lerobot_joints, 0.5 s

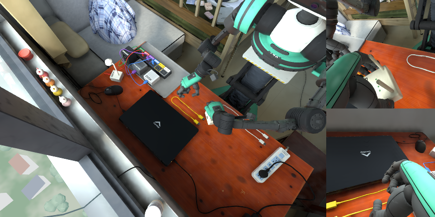R joints 26 24 -18 128 5 -100 69, 513 -177 115, 23 29 -93, 79 -62 0, 22, tips 17 21 106, 16 73 108, 6 43 75, -10 40 66, -22 39 60. L joints 81 11 -62 62 -80 102 107, 497 -10 124, -10 9 -99, 61 79 1, 63, tips 15 -8 125, 21 -86 125, 4 -86 125, -12 -86 122, -28 -86 110. Torso joints 207. Base. Camera 872 37 878, -26 -31 -91, -71 70 -3
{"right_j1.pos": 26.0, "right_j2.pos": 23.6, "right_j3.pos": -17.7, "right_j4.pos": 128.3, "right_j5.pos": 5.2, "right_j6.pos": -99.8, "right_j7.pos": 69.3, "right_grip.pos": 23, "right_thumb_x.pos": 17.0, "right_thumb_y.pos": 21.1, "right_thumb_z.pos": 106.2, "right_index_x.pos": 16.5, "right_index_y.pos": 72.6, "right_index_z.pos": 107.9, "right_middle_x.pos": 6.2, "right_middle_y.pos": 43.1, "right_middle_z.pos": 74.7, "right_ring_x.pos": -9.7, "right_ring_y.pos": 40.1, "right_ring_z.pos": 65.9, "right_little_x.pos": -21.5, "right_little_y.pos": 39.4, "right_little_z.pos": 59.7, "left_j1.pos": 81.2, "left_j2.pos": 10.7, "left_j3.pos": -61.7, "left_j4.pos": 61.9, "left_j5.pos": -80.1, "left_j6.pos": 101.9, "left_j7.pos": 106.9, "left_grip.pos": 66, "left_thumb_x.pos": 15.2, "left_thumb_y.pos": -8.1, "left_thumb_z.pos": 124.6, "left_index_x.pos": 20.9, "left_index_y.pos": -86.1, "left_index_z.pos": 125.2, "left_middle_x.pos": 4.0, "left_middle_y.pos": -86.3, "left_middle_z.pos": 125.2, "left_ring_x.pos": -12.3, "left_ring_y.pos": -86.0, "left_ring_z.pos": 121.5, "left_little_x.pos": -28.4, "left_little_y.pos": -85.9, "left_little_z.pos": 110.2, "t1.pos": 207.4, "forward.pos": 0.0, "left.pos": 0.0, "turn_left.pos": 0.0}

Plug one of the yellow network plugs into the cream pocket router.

{"right_j1.pos": 25.8, "right_j2.pos": 23.8, "right_j3.pos": -17.4, "right_j4.pos": 128.3, "right_j5.pos": 5.5, "right_j6.pos": -99.7, "right_j7.pos": 69.3, "right_grip.pos": 23, "right_thumb_x.pos": 16.7, "right_thumb_y.pos": 21.5, "right_thumb_z.pos": 107.0, "right_index_x.pos": 16.1, "right_index_y.pos": 72.6, "right_index_z.pos": 107.8, "right_middle_x.pos": 6.2, "right_middle_y.pos": 43.1, "right_middle_z.pos": 74.7, "right_ring_x.pos": -9.8, "right_ring_y.pos": 40.3, "right_ring_z.pos": 65.2, "right_little_x.pos": -21.4, "right_little_y.pos": 39.4, "right_little_z.pos": 59.8, "left_j1.pos": 81.3, "left_j2.pos": 10.5, "left_j3.pos": -61.7, "left_j4.pos": 61.9, "left_j5.pos": -80.2, "left_j6.pos": 101.8, "left_j7.pos": 107.0, "left_grip.pos": 50, "left_thumb_x.pos": 18.1, "left_thumb_y.pos": -67.5, "left_thumb_z.pos": 101.7, "left_index_x.pos": 20.3, "left_index_y.pos": -51.1, "left_index_z.pos": 118.1, "left_middle_x.pos": 4.7, "left_middle_y.pos": -67.7, "left_middle_z.pos": 121.7, "left_ring_x.pos": -12.2, "left_ring_y.pos": -76.8, "left_ring_z.pos": 120.9, "left_little_x.pos": -27.9, "left_little_y.pos": -87.7, "left_little_z.pos": 109.3, "t1.pos": 207.4, "forward.pos": -5.2, "left.pos": 60.0, "turn_left.pos": 0.0}
